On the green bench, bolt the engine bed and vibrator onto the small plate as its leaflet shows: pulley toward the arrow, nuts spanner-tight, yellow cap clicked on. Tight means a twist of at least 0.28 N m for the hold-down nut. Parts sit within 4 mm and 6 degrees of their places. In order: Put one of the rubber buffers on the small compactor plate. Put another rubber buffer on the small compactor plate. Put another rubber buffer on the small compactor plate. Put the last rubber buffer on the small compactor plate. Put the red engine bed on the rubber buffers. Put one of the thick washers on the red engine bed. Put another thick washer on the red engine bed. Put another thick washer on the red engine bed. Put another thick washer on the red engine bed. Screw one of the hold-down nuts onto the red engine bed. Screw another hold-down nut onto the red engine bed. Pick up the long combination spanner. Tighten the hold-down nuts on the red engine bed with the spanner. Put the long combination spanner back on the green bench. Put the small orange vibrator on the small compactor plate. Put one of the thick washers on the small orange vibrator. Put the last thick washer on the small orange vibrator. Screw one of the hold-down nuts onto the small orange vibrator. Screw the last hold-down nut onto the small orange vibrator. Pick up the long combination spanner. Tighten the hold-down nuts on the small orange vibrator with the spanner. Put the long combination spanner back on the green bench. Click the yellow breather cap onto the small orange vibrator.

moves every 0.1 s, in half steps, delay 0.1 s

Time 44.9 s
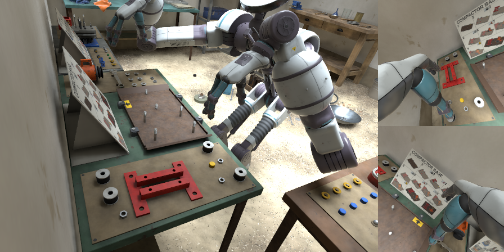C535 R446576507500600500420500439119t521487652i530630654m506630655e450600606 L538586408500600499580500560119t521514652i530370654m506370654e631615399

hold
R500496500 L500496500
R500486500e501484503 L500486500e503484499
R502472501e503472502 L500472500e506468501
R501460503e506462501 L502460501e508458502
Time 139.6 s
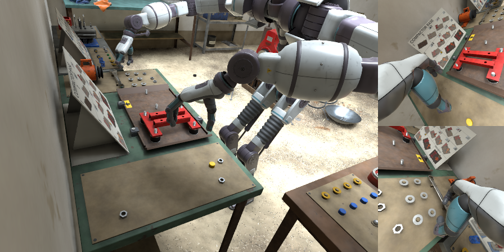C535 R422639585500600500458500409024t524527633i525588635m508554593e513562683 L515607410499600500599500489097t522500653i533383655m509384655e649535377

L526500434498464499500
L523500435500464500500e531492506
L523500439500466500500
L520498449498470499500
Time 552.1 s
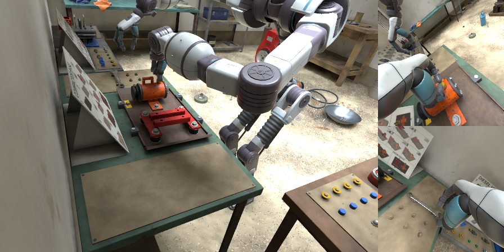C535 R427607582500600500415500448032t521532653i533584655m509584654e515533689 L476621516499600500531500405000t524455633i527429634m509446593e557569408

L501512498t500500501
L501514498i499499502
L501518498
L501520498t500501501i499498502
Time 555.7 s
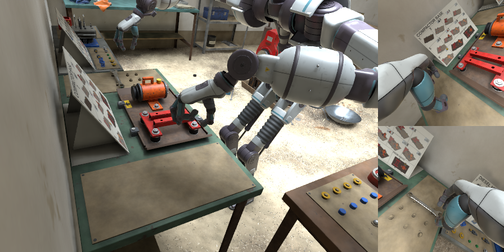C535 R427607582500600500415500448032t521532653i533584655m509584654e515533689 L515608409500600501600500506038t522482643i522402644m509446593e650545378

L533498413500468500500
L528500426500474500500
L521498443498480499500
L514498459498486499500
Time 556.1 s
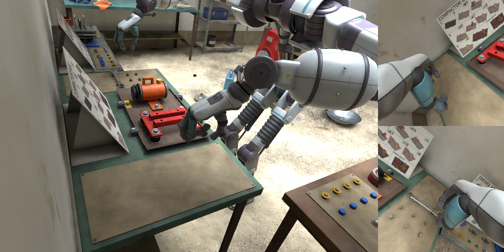C535 R427607582500600500415500448032t521532653i533584655m509584654e515533689 L522607391500600501596500529038t522482643i522402644m509446593e660542380

L509500473498490499500
L505500487
hold
hold
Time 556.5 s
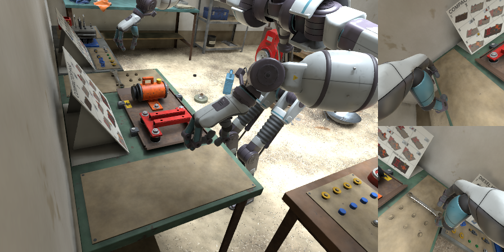C535 R427607582500600500415500448032t521532653i533584655m509584654e515533689 L524607384501600500593499537038t522482643i522402644m509446593e662541380

hold
hold
hold
hold
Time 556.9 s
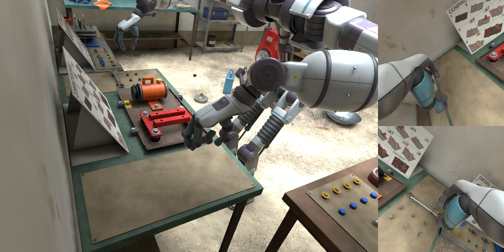C535 R427607582500600500415500448032t521532653i533584655m509584654e515533689 L524607384501600500593499537038t522482643i522402644m509446593e662541380

hold
hold
hold
hold
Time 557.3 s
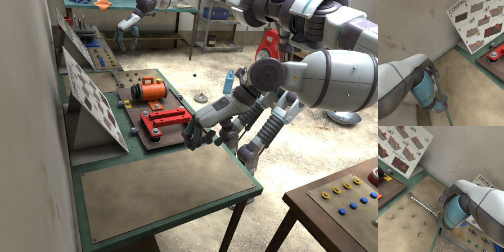C535 R427607582500600500415500448032t521532653i533584655m509584654e515533689 L524607384501600500593499536038t522482643i522402644m509446593e662541380

done
